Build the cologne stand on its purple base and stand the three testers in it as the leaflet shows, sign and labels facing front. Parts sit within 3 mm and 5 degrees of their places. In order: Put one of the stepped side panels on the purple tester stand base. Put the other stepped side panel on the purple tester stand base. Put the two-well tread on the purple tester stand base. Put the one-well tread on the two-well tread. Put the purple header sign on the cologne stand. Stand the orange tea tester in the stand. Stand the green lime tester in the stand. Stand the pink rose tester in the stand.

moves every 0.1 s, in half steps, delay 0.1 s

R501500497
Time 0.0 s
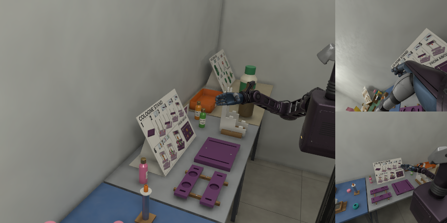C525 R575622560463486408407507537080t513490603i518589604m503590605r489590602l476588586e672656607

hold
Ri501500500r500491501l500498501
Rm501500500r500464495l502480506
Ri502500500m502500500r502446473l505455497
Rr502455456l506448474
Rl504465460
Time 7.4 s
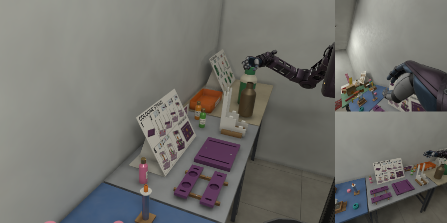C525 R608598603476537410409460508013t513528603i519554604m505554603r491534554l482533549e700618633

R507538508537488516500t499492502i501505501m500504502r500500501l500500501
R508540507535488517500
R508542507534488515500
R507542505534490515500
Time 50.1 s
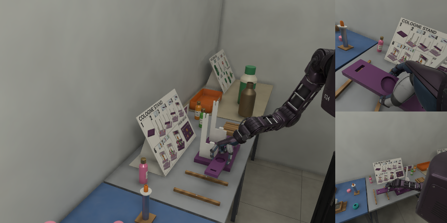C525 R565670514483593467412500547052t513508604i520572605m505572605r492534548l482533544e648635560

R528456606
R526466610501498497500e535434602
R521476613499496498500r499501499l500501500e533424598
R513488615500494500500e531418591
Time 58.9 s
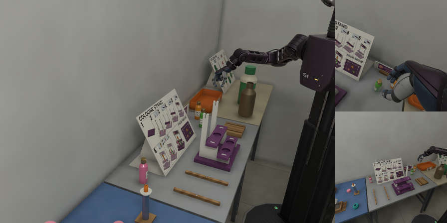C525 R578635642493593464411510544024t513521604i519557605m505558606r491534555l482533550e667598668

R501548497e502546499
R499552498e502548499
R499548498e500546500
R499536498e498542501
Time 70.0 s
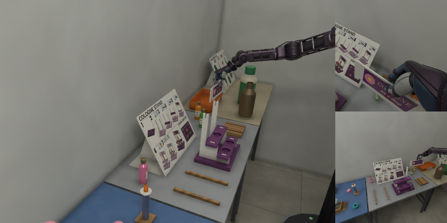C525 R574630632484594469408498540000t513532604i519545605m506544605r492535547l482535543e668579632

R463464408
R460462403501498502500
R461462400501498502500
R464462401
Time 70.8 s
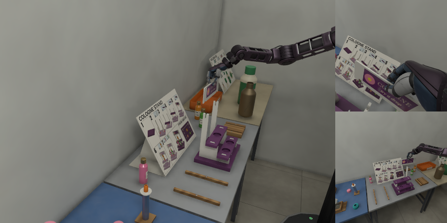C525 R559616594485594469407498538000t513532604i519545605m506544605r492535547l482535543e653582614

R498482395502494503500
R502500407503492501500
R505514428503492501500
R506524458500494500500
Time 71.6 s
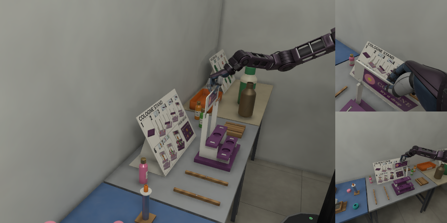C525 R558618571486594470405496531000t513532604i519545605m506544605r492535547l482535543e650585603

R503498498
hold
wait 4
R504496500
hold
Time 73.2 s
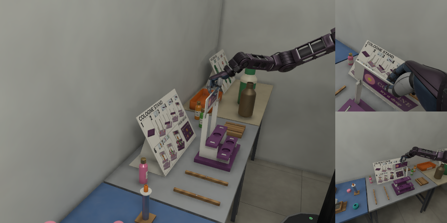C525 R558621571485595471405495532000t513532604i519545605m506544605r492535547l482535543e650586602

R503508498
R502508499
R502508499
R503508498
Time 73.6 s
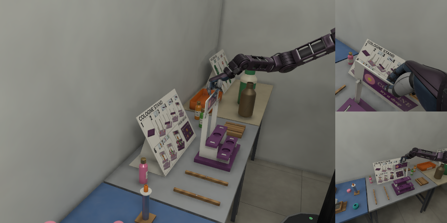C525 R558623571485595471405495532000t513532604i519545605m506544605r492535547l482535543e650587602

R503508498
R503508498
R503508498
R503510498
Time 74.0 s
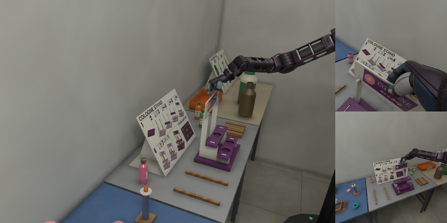C525 R558625571485595471405495532000t513532604i519545605m506544605r492535547l482535543e651587601

R502510499
R502510499
R504508500
R504508500
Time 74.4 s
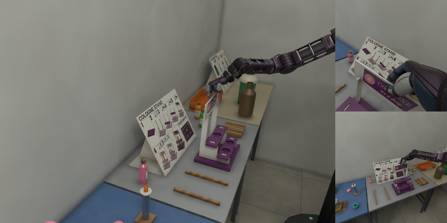C525 R558627571485595471405495532000t513532604i519545605m506544605r492535547l482535543e651588601

R504508500
R503508498
R503506498
R502502499
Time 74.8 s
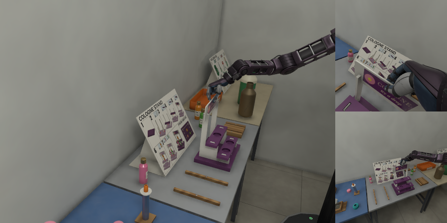C525 R558629571485595471405495532000t513532604i519545605m506544605r492535547l482535543e651589600

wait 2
Rt499507498i500498499m499495498r500501500
R502498499t500502499i500499499m500498499
Rt500499500i500501500m500501500r500499500
Rt500497500i500503500m500503500r500499500
Rt500495500i500505500m500505500
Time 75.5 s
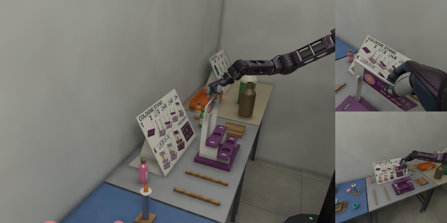C525 R558629571485595471405495532002t513531605i519546605m506545606r492535547l482535543e651588600

R503498498t500488499i500512500m500515499r500499503l500500502
Rt500491500i500510501m500512500l500499503
Rt500495500r500499506l501498505
Rm500502500l500499503
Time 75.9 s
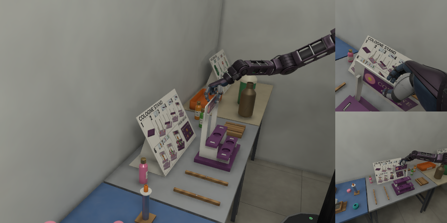C525 R558629571485595471405495532024t513521604i519557606m505558605r492534551l482534545e651589600

R503486501
R504472502r500500502l500500501
R506454506r500500502l501500503e498484524
R508442509
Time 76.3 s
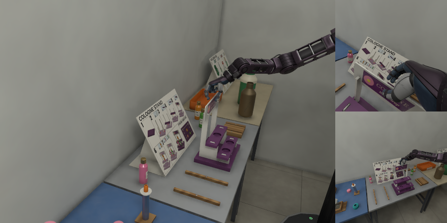C525 R559626572485595471405495532024t513521605i519558606m506558605r492534554l482533548e651588601

R508440523498494501500
R507446540497486502500t500495500i501504499m500504500
R506466566498476504500t500491500i501509499m500509500
R505482589497470506500i500508500
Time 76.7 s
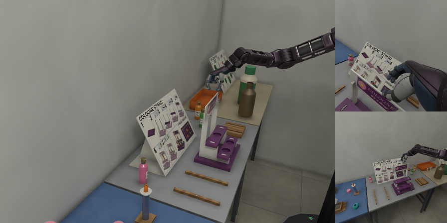C525 R560615578486594469404494526027t513519605i520559605m506560605r492534555l482533550e651584608

R511496600497472511500
R518504600498476517500
R524512583501484522500
R526514566502490524500
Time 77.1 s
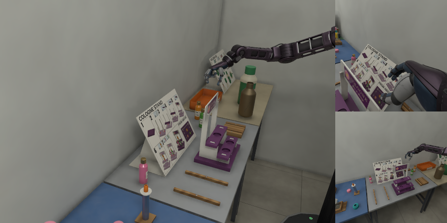C525 R562615600482592466402483507041t513512605i520566606m506567605r492534555l482533550e660580624

R522512543502496520500
R516508528502498512500
R510506513501500506500
R505502504
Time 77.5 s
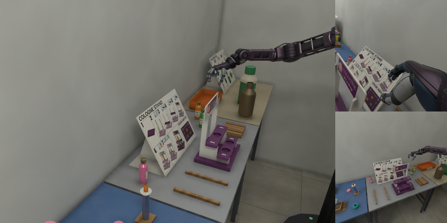C525 R565617607474590466404474505041t513512605i520566606m506567605r492534555l482533550e665581629

hold
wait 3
R502498496
R501498495
hold
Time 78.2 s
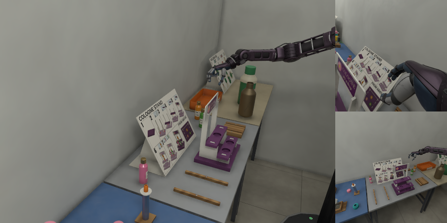C525 R565617607473590466404473505041t513512605i520566606m506567605r492534555l482533550e666581629

hold
hold
B502498500
B509493500
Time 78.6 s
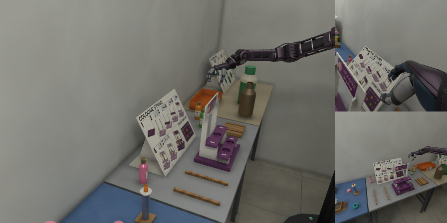C525 R565617607473590466404473505041t513512605i520566606m506567605r492534555l482533550e666581629

B520485500
B531477501
B540470501
B545466501
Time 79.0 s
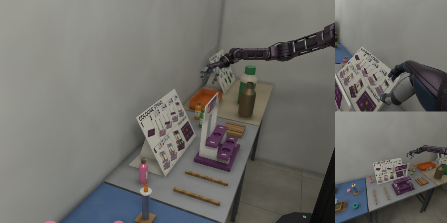C525 R551617611473590466404473505041t513512605i520566606m506567605r492534555l482533550e650581633

B548464500
B548463500
B545466501
B539471501
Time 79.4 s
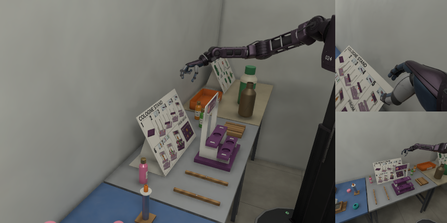C525 R525618618473590466404473505041t513512605i520566606m506567605r492534555l482533550e626581641

B530477500
B521484500
R512492498 B510492500
hold
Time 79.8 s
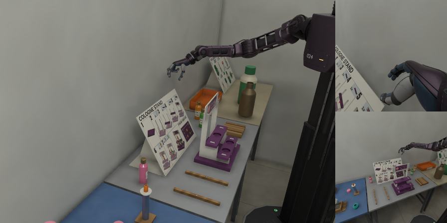C525 R513618621473590466404473505041t513512605i520566606m506567605r492534555l482533550e615581645

hold
hold
hold
hold
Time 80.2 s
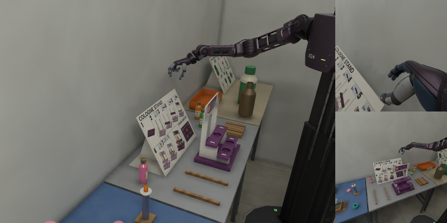C525 R515617621473590466404473505041t513512605i520566606m506567605r492534555l482533550e615581644

hold
hold
hold
R506508506504502502500
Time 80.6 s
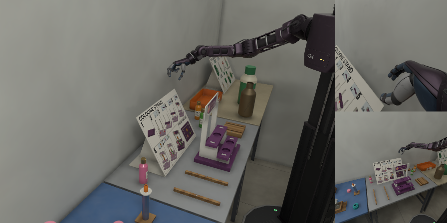C525 R514617621473590466404473505041t513512605i520566606m506567605r492534555l482533550e614581644

R504524516509504504500
R507542528517506506500
R512556537523506508500
R521570545528510509500
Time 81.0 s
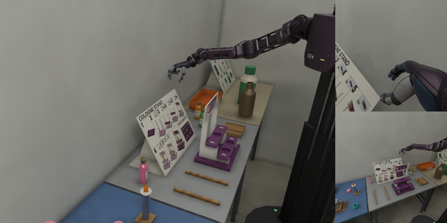C525 R515624626469592475405470505041t513512605i520566606m506567605r492534555l482533550e616582644

R531578547533512509500
R545580543535514505500
R557576539535514501500
R563568538535516496500
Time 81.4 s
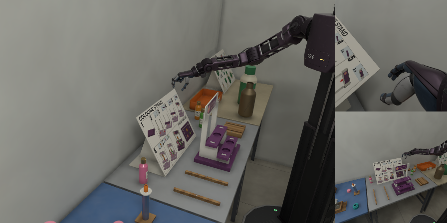C525 R521639636464593498407465505041t513512605i520566606m506567605r492534555l482533550e623590642

R564560535534516492500
R562550531532516484500
R557540532529514479500
R556532537526514476500
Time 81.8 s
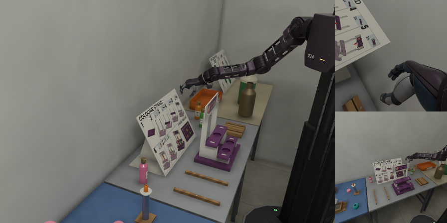C525 R536652645475594525404473508041t513512605i520566606m506567605r492534555l482533550e634601637

R557526543525512474500
R562524552523508471500
R564522563522506469500
R558524561519504473500
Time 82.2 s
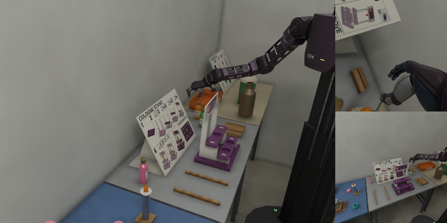C525 R549657656495591541401490511041t513512605i520566606m506567605r492534555l482533550e638600641

R549526553515504478500
R531526533508502486500
R512522514
R501516502
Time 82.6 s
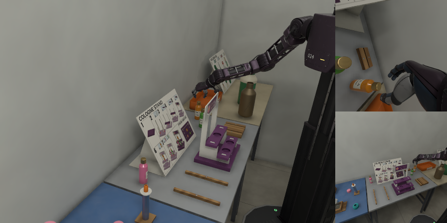C525 R556662664505588546401500512041t513512605i520566606m506567605r492534555l482533550e639598643

R500508500
hold
hold
hold
R499510498t500503500i500499500m500499500
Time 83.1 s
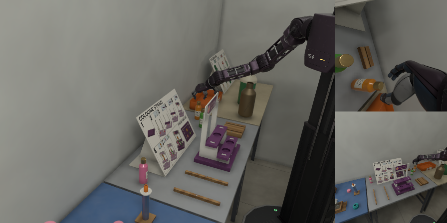C525 R556663665505588546401500512041t513512605i520566606m506567605r492534555l482533550e639599642

R498522501502500499500t500508499i500496499m500497499r500500499l500500499
R498532504t500505500i500495500m500495500r499500500l500499500
R499536505t500504500i500495500
R501530506t500503500i500496500m500496500r500500501l500500501
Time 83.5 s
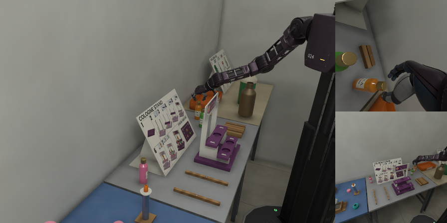C525 R555668666506588547401500512032t513518604i519563605m506563605r492534555l482533550e636601639

R502520503i500495500m500496500
R501510502t500503500i500495500m500496500
R500506500t500503500i500495500m500496500
Rt500503500i500495500m500496500
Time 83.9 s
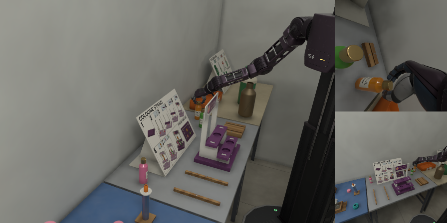C525 R555672667506588547401500512025t513520604i520558605m506559605r492534556l482533550e635601638

R501500497t499503500i500495500m500496500
R502500499t499504500i500495500m500496500
R502500499t500499500i501500500m500496500
Rt500501500i500499499m500500501
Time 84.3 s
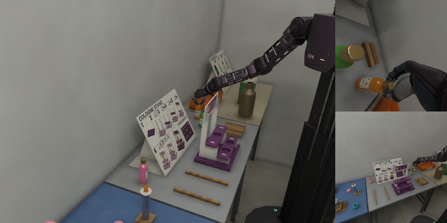C525 R555673667506588547401500512019t512522604i520553606m505555605r492534556l482533551e635602637

Rt501505499i500496499m500499500r500500499l500500499
Rt501510498i499495499m500498499r500500497l500500498
Rt501507498
R501496497t500507499i499495499m500497499l501500498
R501484497r500500498l501500498
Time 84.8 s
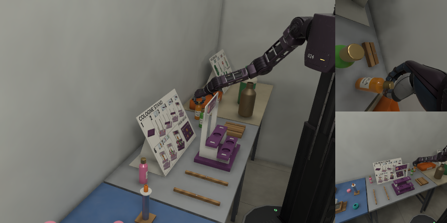C525 R555673667506588547401500512017t513523604i520553606m506554605r492534553l482533549e635602637

R502468499r500500498
R505450497t501508498r500500498l500500498
R512442489500498500500r500500498l500500498
R532446472499492498500t501509497m499496498
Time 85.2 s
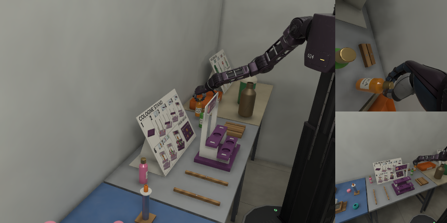C525 R556664666505588547401500512017t512523605i520552606m506554605r492533551l482533546e639599642

R556456457499486498500i499494498r500501498l500501498
R573462442499482498500
R581466433500478500500t501509498r500501498l500501498
R580470422497474499500
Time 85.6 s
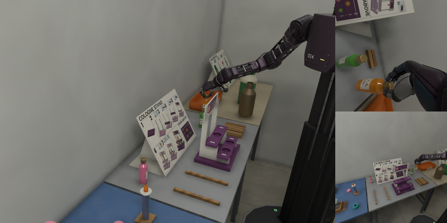C525 R569656655500588547400500500017t512523604i520552606m505553605r492534549l482534544e654595649

R573472414497472499500
R559474406499468498500
R550478398499464498500r499501499l500501499e531486510
R537476391499462498500e514488508
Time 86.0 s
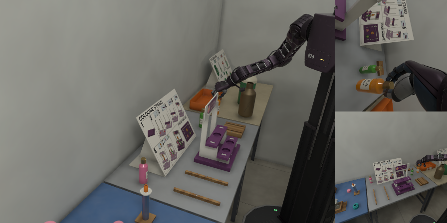C525 R580651640492589545402501481017t512523604i520552606m505553605r492534548l482534543e664593651

R528472392499464498500e500492507
R522468393499464498500e489496504
R517464393497464499500e479500503
R514462391497462499500e469504499
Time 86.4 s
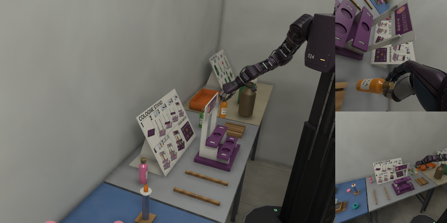C525 R586645616480589541411501454017t512523604i520552606m505553605r491535547l482535543e664591652

R509462391497462499500e458508494
R503464392499462498500e446514487
R494470393499462498500e438520480
R480478396497462499500
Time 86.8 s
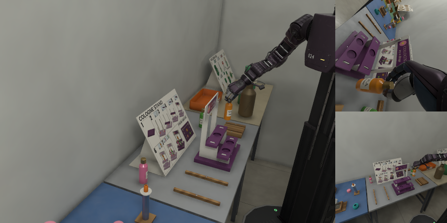C525 R587638594471590534426501433017t512523604i520552606m505553605r491535547l482535543e654595650

R466486400497460499500
R451496406497460499500
R442502411498460501500
R443510420498464501500
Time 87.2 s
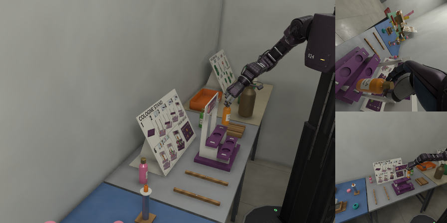C525 R579636577464590525444501417017t512523604i520552606m505553605r491535547l482535543e643598644

R451514434497470499500
R469520458497482499500
R485522481498492501500
R496516493
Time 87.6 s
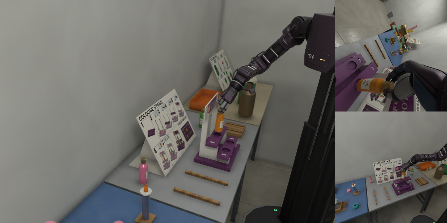C525 R571640566461590518459501409017t512523604i520552606m505553605r491535547l482535543e631600637

R501508497
hold
hold
hold
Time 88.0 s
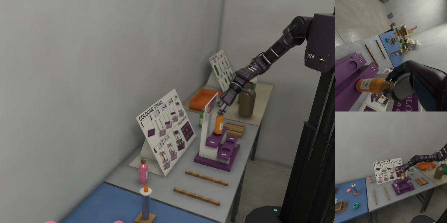C525 R570642566461590517460500408017t512523604i520552606m505553605r491535547l482535543e631601636

hold
hold
R499498498
Rt500509498r500501500
